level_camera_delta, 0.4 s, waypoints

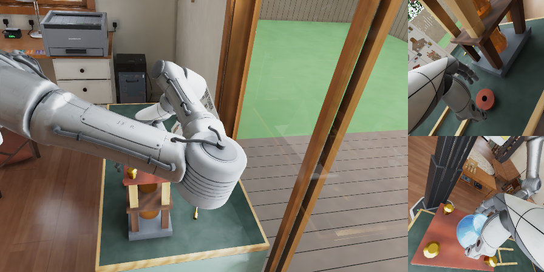R -120 558 726, 0 100 1, -100 0 5, 71, tips 11 6 134, 26 93 135, 7 94 135, -11 46 60. L -215 806 881, 0 100 0, -96 0 27, 72, tips 11 -7 134, 25 -95 135, 7 -95 135, -11 -44 71. Base. Camera 866, 5 57 82, 100 -9 0

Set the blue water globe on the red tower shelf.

R500507500500500500492t499502500i500499500m500499500r500500500 L500500500t500500500i500500500m500500500r500500500 B500500500
